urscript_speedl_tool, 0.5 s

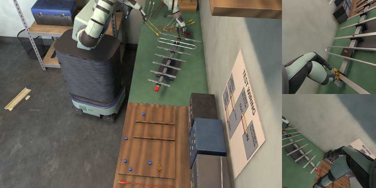R -30 681 1100, 0 100 0, 95 0 -30, 81, tips 13 -10 103, 18 89 104, 3 90 105. L 273 1000 1430, 0 100 0, -71 0 71, 8, tips 12 -25 104, 13 -54 105, 6 -36 63. Base. Camera 1134, 0 76 65, 100 1 0

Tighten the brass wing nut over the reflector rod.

speedl(in_tool([-0.001, -0.001, 0.000, 0.00, 0.00, 0.00]), a=5) # right
rq_move(0) # right
set_thumb([0.000, 0.000, 0.000]) # right
set_index([0.000, 0.000, 0.000]) # right
set_middle([0.000, 0.000, 0.000]) # right
speedl(in_tool([0.001, 0.000, 0.027, 0.00, 0.00, 0.53]), a=5) # left
rq_move(229) # left
set_thumb([0.000, 0.000, 0.000]) # left
set_index([0.000, 0.000, 0.000]) # left
set_middle([0.000, 0.000, 0.000]) # left
set_base([0.000, 0.000, 0.000])
